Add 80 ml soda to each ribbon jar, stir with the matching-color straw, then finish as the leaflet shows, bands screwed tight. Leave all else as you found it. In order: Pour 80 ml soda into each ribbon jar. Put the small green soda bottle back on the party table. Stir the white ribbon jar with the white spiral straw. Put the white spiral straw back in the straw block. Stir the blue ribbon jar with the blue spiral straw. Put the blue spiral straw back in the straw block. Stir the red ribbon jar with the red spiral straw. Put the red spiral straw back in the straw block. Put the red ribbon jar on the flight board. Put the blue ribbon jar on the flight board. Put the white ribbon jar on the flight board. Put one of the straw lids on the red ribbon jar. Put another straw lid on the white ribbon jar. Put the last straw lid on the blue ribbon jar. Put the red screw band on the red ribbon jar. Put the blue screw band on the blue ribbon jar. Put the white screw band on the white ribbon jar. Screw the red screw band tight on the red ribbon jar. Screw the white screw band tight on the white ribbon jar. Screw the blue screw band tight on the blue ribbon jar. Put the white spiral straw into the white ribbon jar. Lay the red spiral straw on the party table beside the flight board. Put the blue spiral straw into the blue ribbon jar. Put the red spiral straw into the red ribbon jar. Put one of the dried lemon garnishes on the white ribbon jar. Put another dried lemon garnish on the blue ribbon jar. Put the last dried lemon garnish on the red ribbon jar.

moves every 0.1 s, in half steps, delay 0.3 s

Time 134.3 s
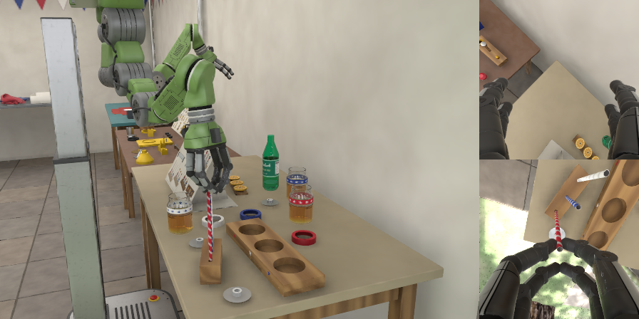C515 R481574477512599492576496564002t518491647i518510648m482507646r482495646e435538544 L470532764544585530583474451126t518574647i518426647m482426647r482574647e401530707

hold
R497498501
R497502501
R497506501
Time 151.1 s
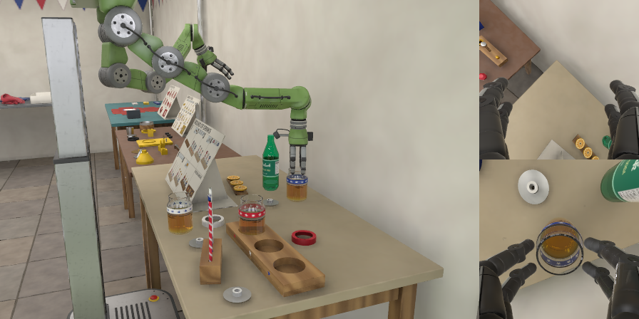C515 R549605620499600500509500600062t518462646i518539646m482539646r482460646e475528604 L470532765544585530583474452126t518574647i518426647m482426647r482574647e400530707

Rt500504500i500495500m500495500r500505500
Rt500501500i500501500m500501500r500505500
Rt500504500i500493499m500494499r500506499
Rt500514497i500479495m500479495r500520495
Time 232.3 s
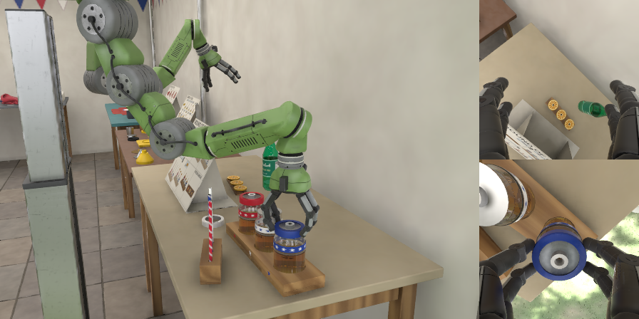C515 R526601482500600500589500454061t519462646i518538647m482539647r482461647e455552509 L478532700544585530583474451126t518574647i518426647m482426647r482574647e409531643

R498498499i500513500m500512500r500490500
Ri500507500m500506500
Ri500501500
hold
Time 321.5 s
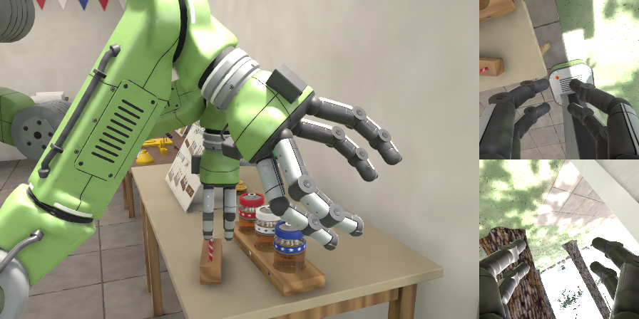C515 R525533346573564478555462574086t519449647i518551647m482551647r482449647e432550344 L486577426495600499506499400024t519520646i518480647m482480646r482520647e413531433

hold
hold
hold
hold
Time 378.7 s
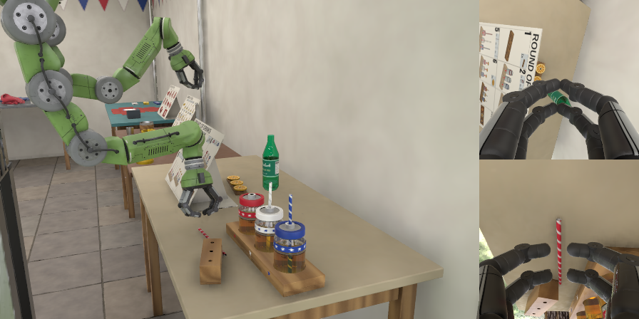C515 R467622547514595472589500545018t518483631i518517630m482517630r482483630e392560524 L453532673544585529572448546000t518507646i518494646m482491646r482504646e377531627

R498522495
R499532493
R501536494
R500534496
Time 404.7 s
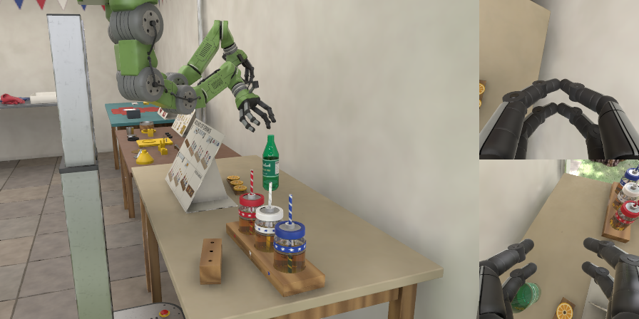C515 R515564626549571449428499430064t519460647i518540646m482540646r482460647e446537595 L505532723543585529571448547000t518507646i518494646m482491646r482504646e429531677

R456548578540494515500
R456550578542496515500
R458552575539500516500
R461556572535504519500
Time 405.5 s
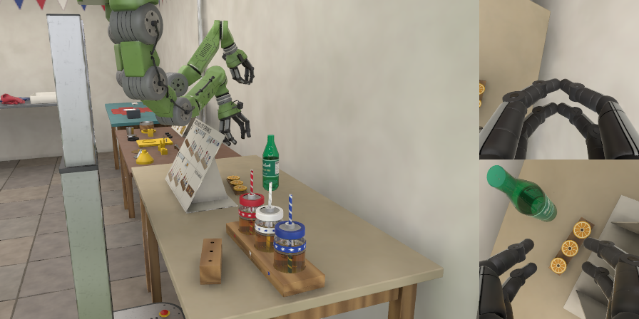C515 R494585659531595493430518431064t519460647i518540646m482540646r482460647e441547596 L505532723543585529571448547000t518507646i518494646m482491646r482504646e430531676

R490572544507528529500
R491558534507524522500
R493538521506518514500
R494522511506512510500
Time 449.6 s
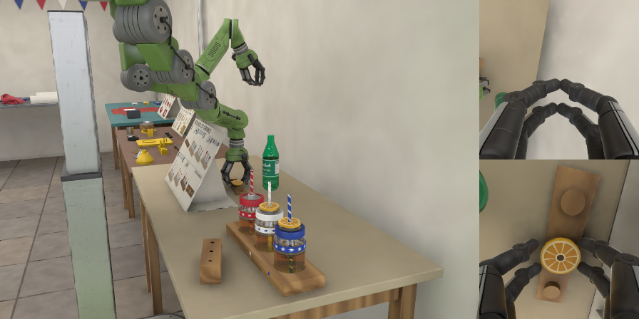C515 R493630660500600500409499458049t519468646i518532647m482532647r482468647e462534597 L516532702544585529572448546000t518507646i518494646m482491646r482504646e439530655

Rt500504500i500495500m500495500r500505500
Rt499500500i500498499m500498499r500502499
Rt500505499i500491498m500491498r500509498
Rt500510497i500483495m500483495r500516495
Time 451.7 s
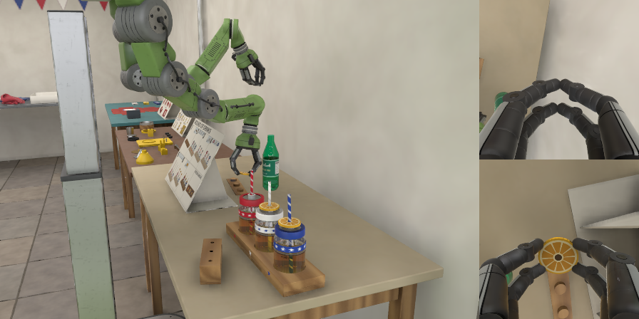C515 R500610631482596479402480491035t519473646i518525646m482524646r482474646e465539583 L516532702544585529572448546000t518507646i518494646m482491646r482504646e439530655

R526454400476528510500
R527452408481522501500
R526452414486516492500
R524452425492506482500
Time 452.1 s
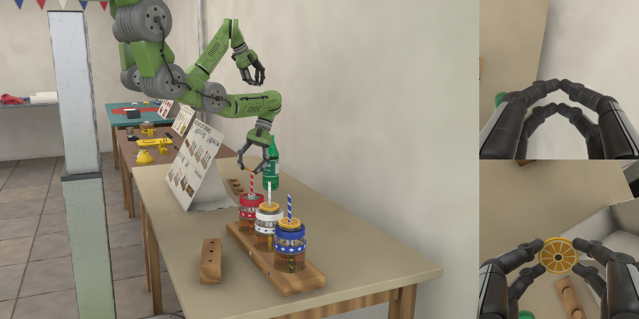C515 R506601609466589468406471519035t519473646i518525646m482524646r482474646e471534577 L516532702544585529572448546000t518507646i518494646m482491646r482504646e439530655

R524452434497498471500
R527452437503494465500
R531454437507494465500
R540458433512496470500
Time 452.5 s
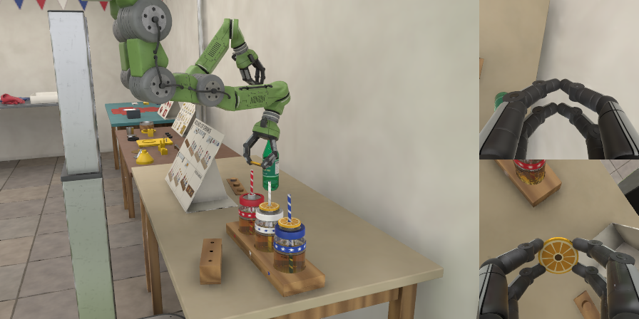C515 R512590592472590466406482529035t519473646i518525646m482524646r482474646e469527568 L516532702544585529572448546000t518507646i518494646m482491646r482504646e439530655

R550464427515498476500
R558472422516502486500
R565476417520506492500
R570478415522508496500
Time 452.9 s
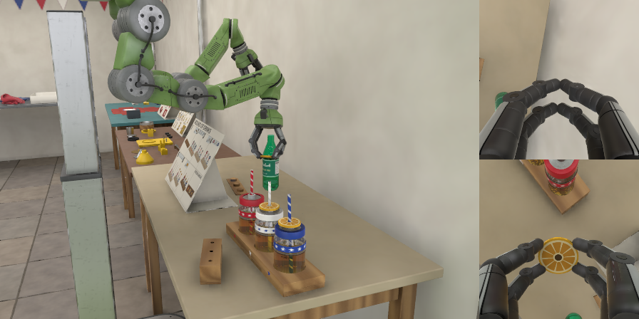C515 R520581579496596473403503525035t519473646i518525646m482524646r482474646e459530556 L516532702544585529572448546000t518507646i518494646m482491646r482504646e439530655

R568480416522508498500
R558482425519508499500
R546486439516506500500
R531488460512504499500
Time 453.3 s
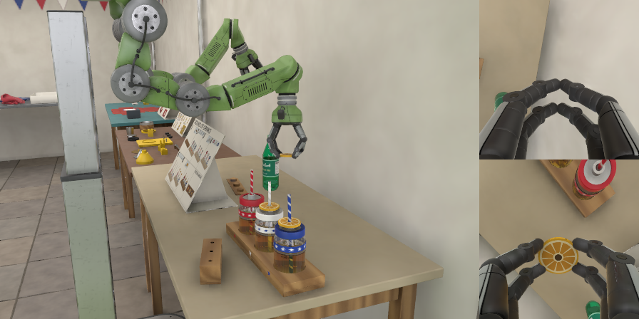C515 R535576562500599489405503530035t519473646i518525646m482524646r482474646e461532549 L516532702544585529572448546000t518507646i518494646m482491646r482504646e440530655

R516492474507502499500
R506496489
R499498497
hold
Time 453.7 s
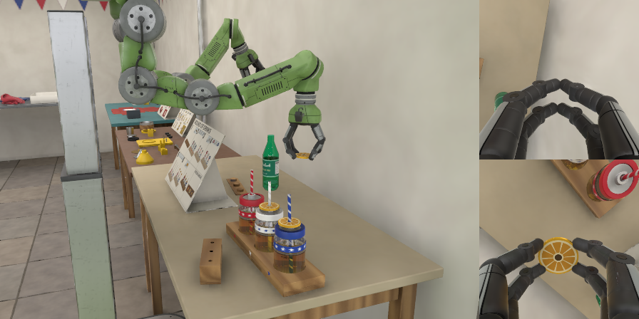C515 R544574550499600500406499534035t519473646i518525646m482524646r482474646e470530543 L516532702544585529572448546000t518507646i518494646m482491646r482504646e439530655

hold
hold
hold
R497500501
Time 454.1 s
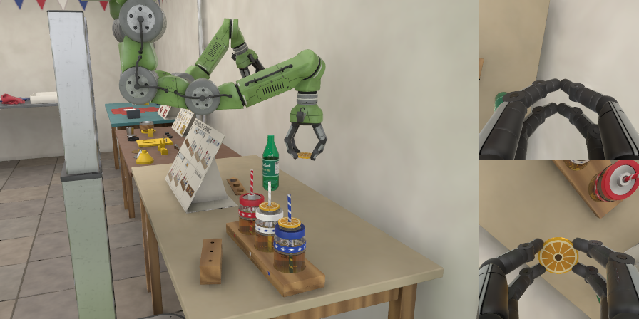C515 R545573550499600501406499534035t519473646i518525646m482524646r482474646e470529543 L516532702544585529572448546000t518507646i518494646m482491646r482504646e439530655

R496500503
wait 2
R498498499e491460500
Re491460500
hold
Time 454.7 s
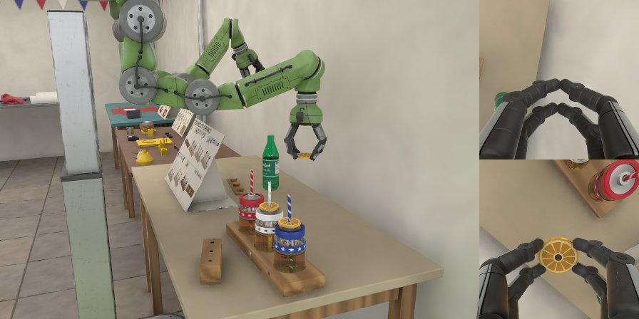C515 R545574550499600500406499534035t519473646i518525646m482524646r482474646e470530543 L516532702544585529572448546000t518507646i518494646m482491646r482504646e439530655

hold
B496501500
B485503501
B470505501
B457507501
B448509501
Rt500514495m500483495 B445510501
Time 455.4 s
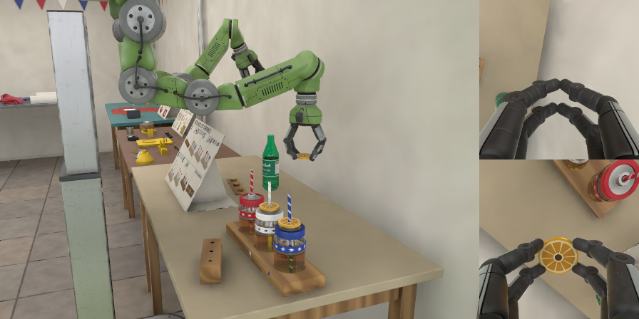C515 R544574550499600500406499534035t519473646i518525646m482524646r482474646e468530543 L515532702543586529572448546000t518507646i518494646m482491646r482504646e437530655

B448509501
B456508501
B468506501
B484503500
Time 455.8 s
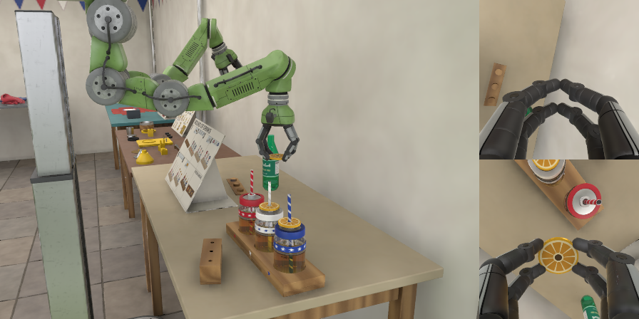C515 R520573546500600501406500534035t519474646i518525646m482524646r482474646e446530539 L491531698544585529571447546000t518507646i518494646m482491646r482504646e415530651

hold
hold
hold
hold
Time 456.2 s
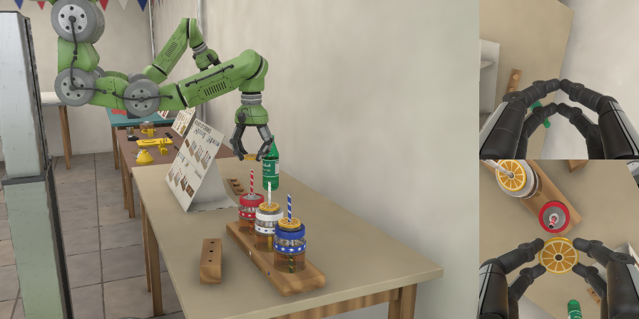C515 R505573545500600500406500534035t519474646i518525646m482525646r482474646e433530537 L475531696544585529571447547000t518507646i518494646m482491646r482504646e401530649

hold
hold
hold
hold
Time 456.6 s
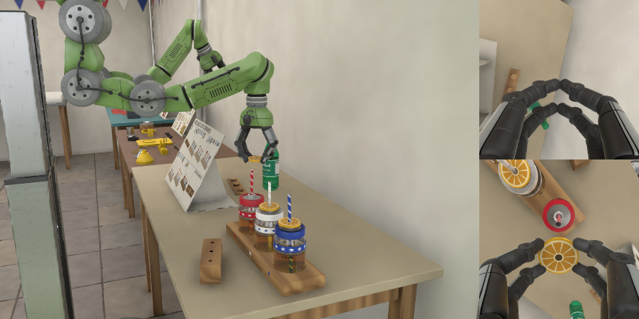C515 R508574545499600500406499534035t519474646i518525646m482525646r482474646e433530537 L479532696543585529572448547000t518507646i518494646m482491646r482504646e401530649

hold
hold
R499498497
R497496494
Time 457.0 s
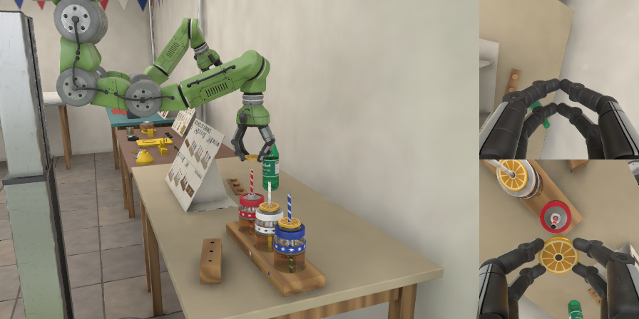C515 R506573545500600500406500534035t519474646i518525646m482525646r482474646e433530537 L477531696544585529571448547000t518507646i518494646m482491646r482504646e401530649

hold
R496498498
hold
hold
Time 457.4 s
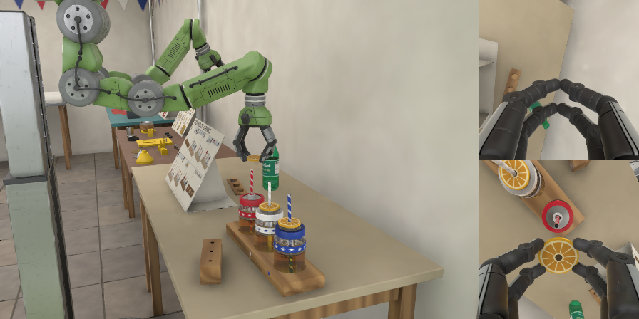C515 R507574544499600500406499534035t519474646i518525646m482525646r482474646e433529537 L478532696543585529571448547000t518507646i518494646m482491646r482504646e401530649

R497504489
R493508478
R489512469
R486514463
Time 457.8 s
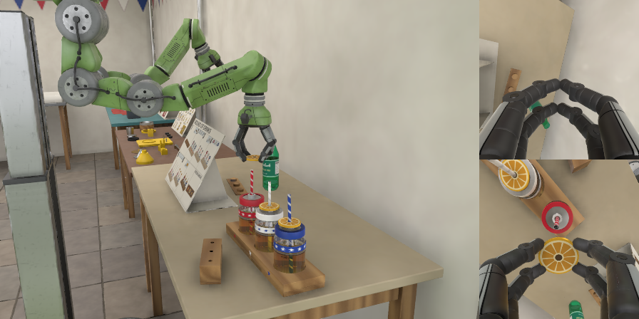C515 R507573544499600500406499534035t519474646i518525646m482525646r482474646e433529537 L477532696543585529571448547000t518507646i518494646m482491646r482504646e401530649

R488516471
R493514483
R498510492
R499508497
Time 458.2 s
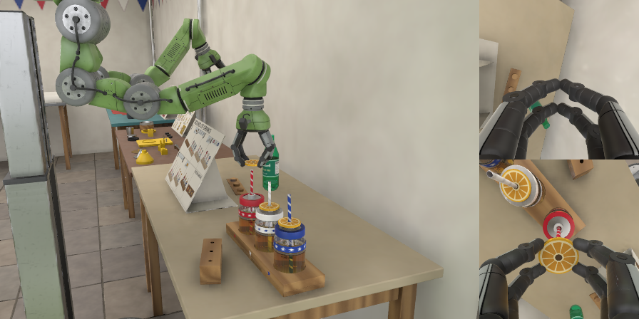C515 R506576538500600501406499534035t519474646i518525646m482525646r482474646e431531535 L477532696543585529571448547000t518507646i518494646m482491646r482504646e401530649

hold
hold
hold
R496498500
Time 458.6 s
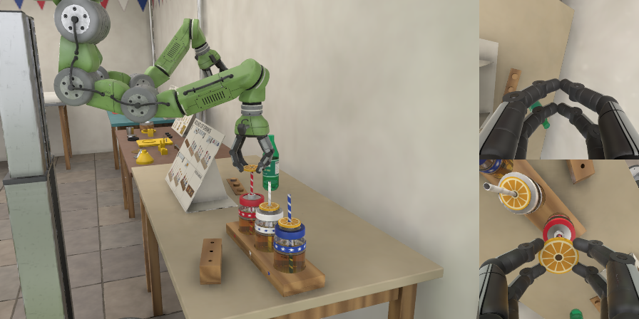C515 R505579536499600501406499534035t519474646i518525646m482525646r482474646e430533534 L477532696543585529571448547000t518507646i518494646m482491646r482504646e401530649

hold
hold
R496498498
hold
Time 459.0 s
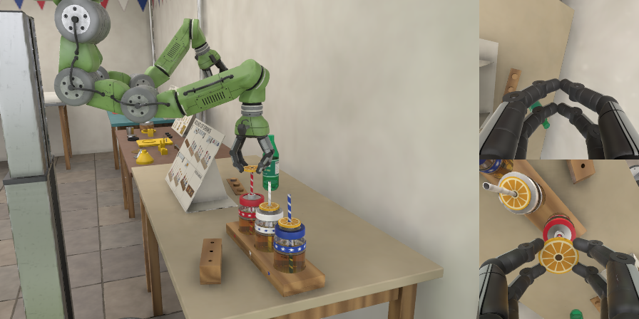C515 R505579536500600500406499534035t519474646i518525646m482525646r482474646e430533534 L477532696543585529571448547000t518507646i518494646m482491646r482504646e401530649

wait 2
R497500501t499513496i501481494m501482494r501520494
hold
R498500499
R498502499i501481494m501482494r501520494
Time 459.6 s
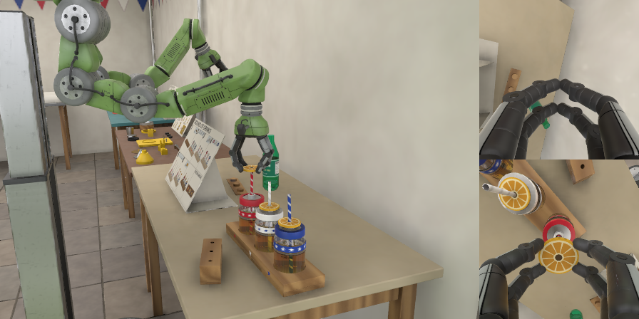C515 R505579536500600500406499534035t519474646i518525646m482525646r482474646e429533534 L477532696543585529571448547000t518507646i518494646m482491646r482504646e401530649

R498506499i501482494m501482494r501520494
R497506501i501482494m501482494r501520494
R497504501i501481494m501482494r501520494
R498504499i501481494m501482494r501519494
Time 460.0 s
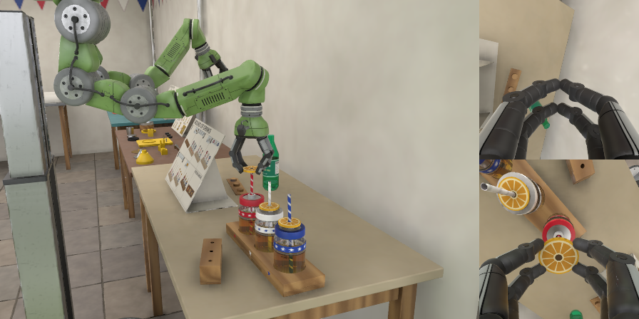C515 R505580536499600500406499534035t519474646i518525646m482525646r482474646e429533534 L477532696543585529571448547000t518507646i518494646m482491646r482504646e401530649

R498502499i501481494m501482494r501519494
Ri501481494m501482494r501519494
Ri501481494m501482494r501519494
Ri501481494m501482494r501519494
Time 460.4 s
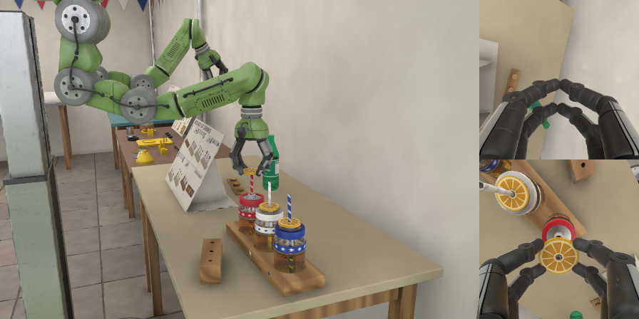C515 R505581536499600500406499534035t519474646i518525646m482525646r482474646e429534534 L477532696543585529571448547000t518507646i518494646m482491646r482504646e401530649

Ri501481494m501482494r501519494
Ri501481494m501482494r501519494
R496498498i501481494m501482494r501519494
Ri501481494m501482494r501519494
Ri501481494m501482494r501519494
Ri501481494m501482494r501519494
Ri501481494m501482494r501519494
Ri501481494m501482494r501519494
R497506501i501481494m501482494r501519494
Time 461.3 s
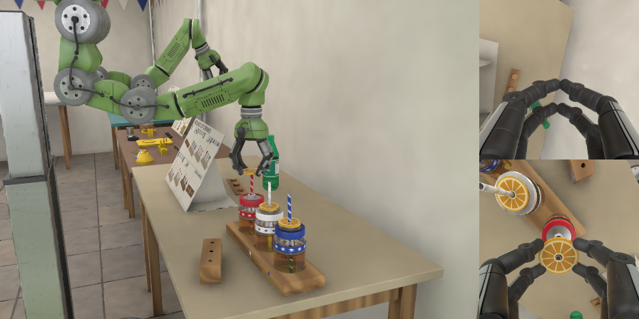C515 R505581536500600500406499534035t519474646i518525646m482525646r482474646e429534534 L477532696543585529571448547000t518507646i518494646m482491646r482504646e401530649

R497518501i501481494m501482494r501519494
R497532501i501481494m501482494r501519494
R497544501i501481494m501482494r501519494
R497550501i501481494m501482494r501519494
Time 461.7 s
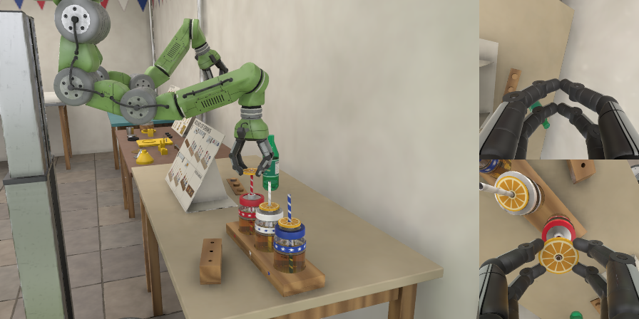C515 R505582536499600500406499534035t519474646i518525646m482525646r482474646e429534534 L477532696543585529571448547000t518507646i518494646m482491646r482504646e401530649

R497550501i501481494m501482494r501519494
R497542501i501481494m501482494r501519494
R496528500i501481494m501482494r501519494
R497516501i501481494m501482494r501519494
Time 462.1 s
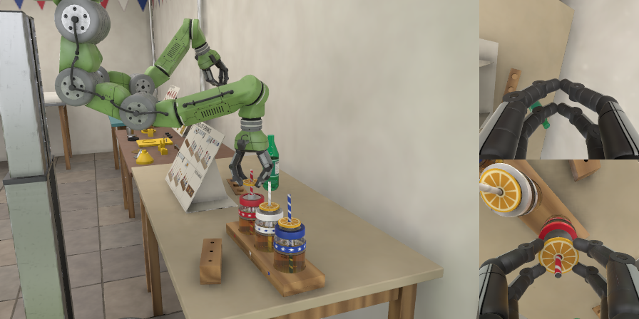C515 R505591536499600500406499534035t519474646i518525646m482525646r482474646e428538534 L477532696543585529571448547000t518507646i518494646m482491646r482504646e401530649

R498506499i501481494m501482494r501519494
Ri501481494m501482494r501519494
Ri501481494m501482494r501519494
Ri501481494m501482494r501519494
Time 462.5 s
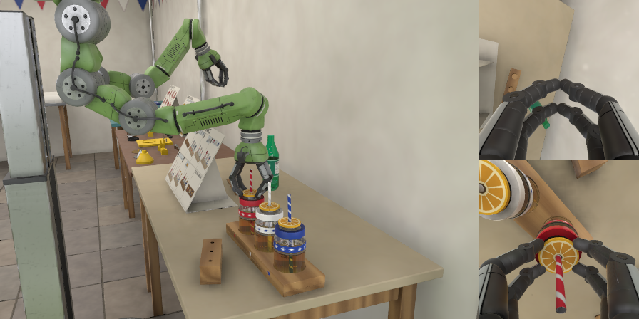C515 R504598536499600500406499534035t519474646i518525646m482525646r482474646e428541534 L477532696543585529571448547000t518507646i518494646m482491646r482504646e401530649

Rt500507499i501490498m501491498r501510498
Rt500499500i500499500m500499500r500501500
Ri500501500m500501500r500499500
Rt500499500i500501500m500501500r500499500
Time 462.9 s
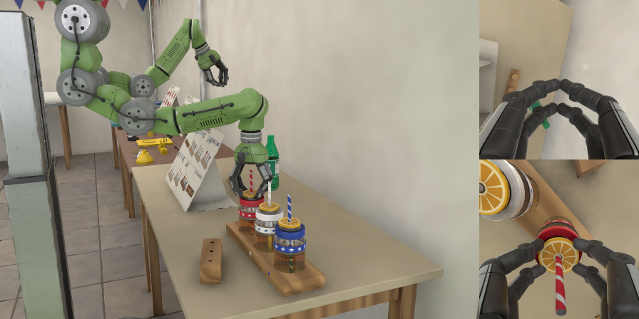C515 R504598536500600500406499534035t519474646i518525646m482525646r482474646e428541534 L477532696543585529571448547000t518507646i518494646m482491646r482504646e401530649

Rt500498500i500502500m500502500r500498500
Rt500498500i500502500m500502500r500498500
Rt500490500i500510500m500511500r500491500
Rt499486500i500518499m500515500r500483500
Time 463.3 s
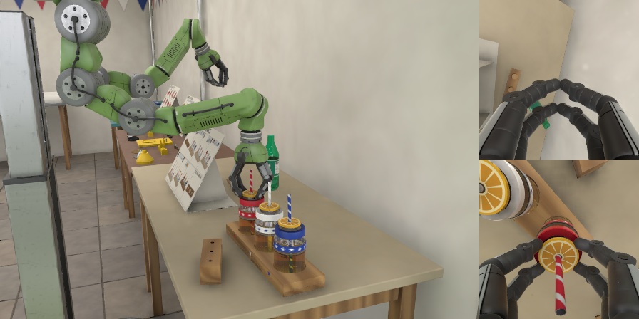C515 R504598536500600500406499534039t519472646i518527647m482527647r482472646e428541534 L477532696543585529571448547000t518507646i518494646m482491646r482504646e401530649

Ri500520499r500481499
Ri500510500r500485500
Ri500501500r500497500
Rr500503501
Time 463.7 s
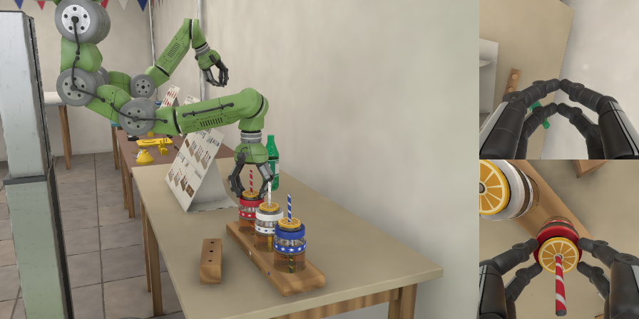C515 R504598536499600500406499534056t519463646i518535647m482535647r482465646e428541534 L477532696543585529571448547000t518507646i518494646m482491646r482504646e401530649

hold
Rr500503500
R498488499
R498472499
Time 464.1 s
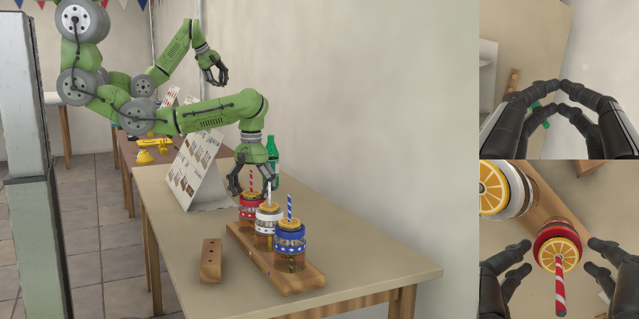C515 R504598536499600500406499534071t518457646i518544646m482542647r482454646e428541534 L477532696543585529571448547000t518507646i518494646m482491646r482504646e401530649

R498454499
R499434497
R497422496
R497418496
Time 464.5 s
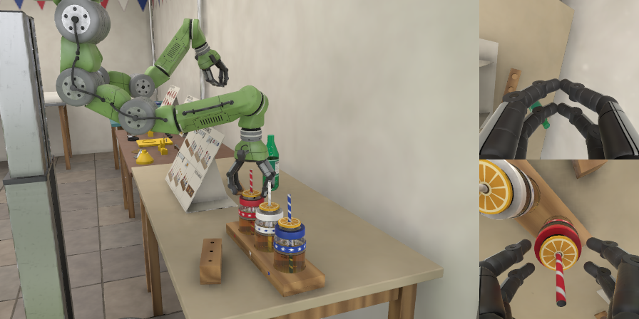C515 R505595536500600500406499534071t518457646i518543646m482543647r482457647e428541534 L477532696543585529571448547000t518507646i518494646m482491646r482504646e401530649

R499412497
R498408499
R498410499
R498416499
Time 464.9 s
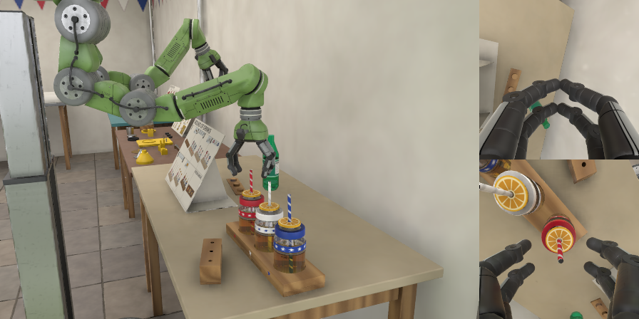C515 R505580536500600500406500534071t518457646i518543646m482543647r482457647e429534534 L477532696543585529571448547000t518507646i518494646m482491646r482504646e401530649

R498432499
R497456501
R497476501
R498490499
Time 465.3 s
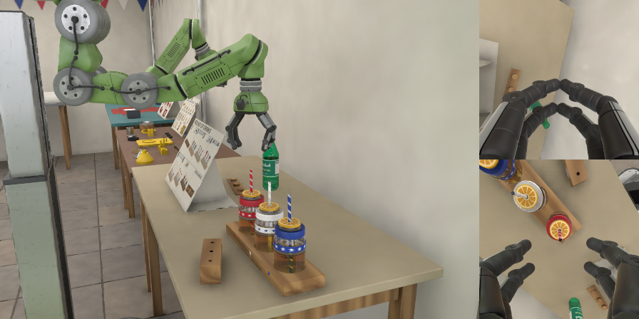C515 R505561535500600500406500534071t518457646i518543646m482543647r482457647e431522534 L477532696543585529571448547000t518507646i518494646m482491646r482504646e401530649

hold
hold
Lt500501499i500500499m500500499r500501499
Lt500516501i500484501m500485501r500517502
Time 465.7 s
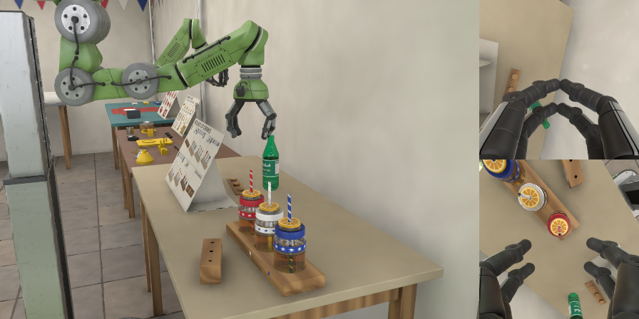C515 R505554536500600500406500534071t518457646i518543646m482543647r482457647e432517534 L477532696543585529571448547000t518507646i518494646m482491646r482504646e401530649

Lt500527501i500468501m500469501r500533502
Lt500530501i500464501m500466501r500538501
Lt500523499r500527499
Lm500488499
Lm500496499r500504499
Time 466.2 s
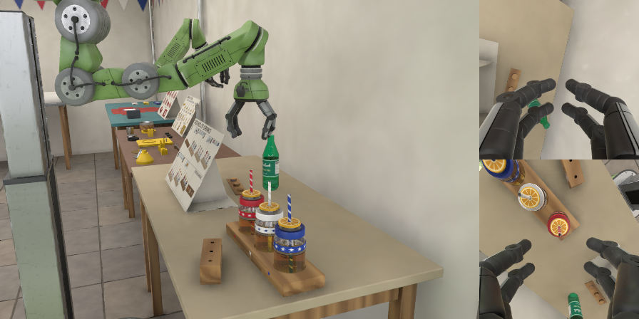C515 R505555535499600500406499534071t518457646i518543646m482543647r482457647e432517534 L477532696543585529571448547023t518521647i518482647m482480647r482518647e401530649

Lt500501500
hold
Li500500499m500501500r500499500
hold
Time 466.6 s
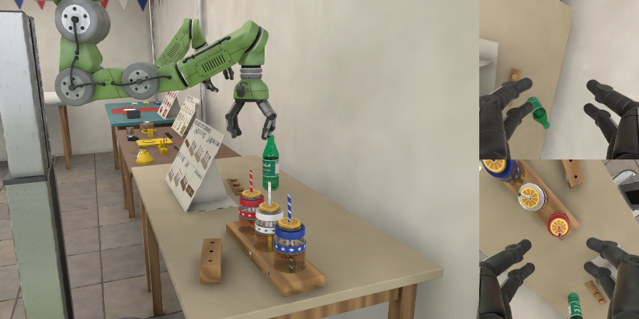C515 R505555535499600500406499534071t518457646i518543646m482543647r482457647e432517534 L477532696543585529571448547071t518544646i518456647m482456646r482544646e401530649

Li500501500
hold
hold
hold
L496498500
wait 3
B497500500
B487500500
B474500500
B461500500
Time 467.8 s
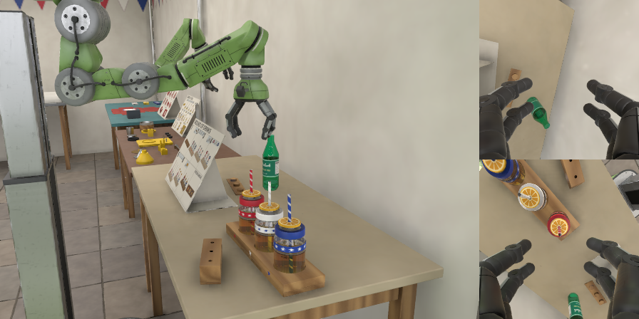C515 R505555535499600500406499534071t518457646i518543646m482543647r482457647e432517534 L477532696543585529571448547070t518543646i518457647m482457647r482543647e401530649

B451500500
B443500501
B439500501
B438500500
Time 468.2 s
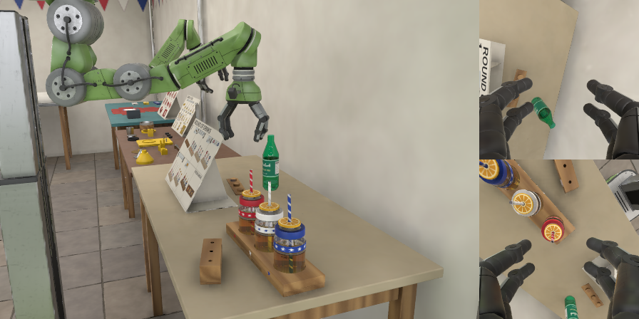C515 R497555533499600500406499534071t518457646i518543646m482543647r482457647e422517531 L469532694543586529572448547070t518543646i518457647m482457647r482543647e391530646

L507504504 B441500500
B446500500
B455500500
B465500500
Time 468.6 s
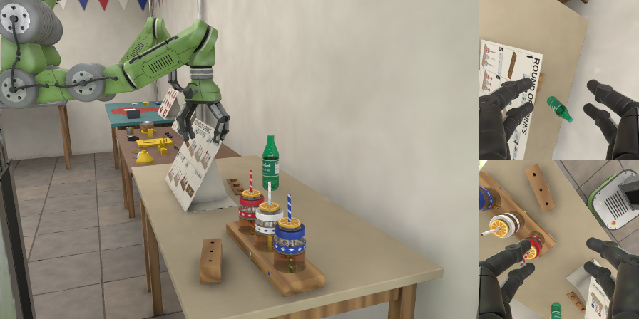C515 R470554523500600500406500534071t518457646i518543646m482543647r482457647e398517522 L442531684544585529571447547070t518543646i518457647m482457647r482543647e367530637

B477500500
hold
hold
hold
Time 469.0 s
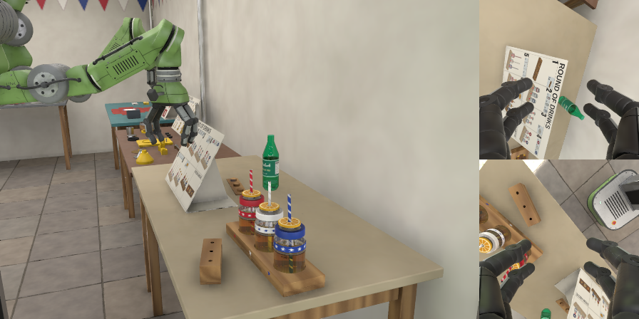C515 R451554517500600501406500534071t518457646i518543646m482543647r482457647e379517516 L423531678544585529571447547070t518543646i518457647m482457647r482543647e348530631

hold
hold
hold
hold
